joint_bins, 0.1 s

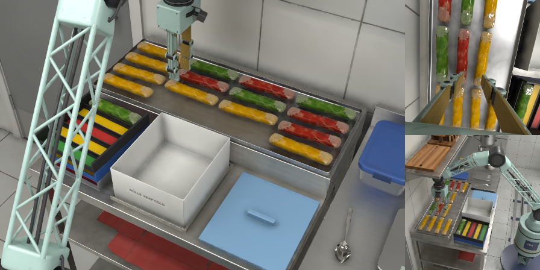R joints 80 38 81 1 62 -79, 184 -849 156, 1 2 -100, 2 100 2, 54. Torso joints 15. Base. Camera -560 349 1209, 35 -63 -69, -88 -48 0

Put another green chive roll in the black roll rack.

131 134 117 128 133 124 79 128 128 128 128
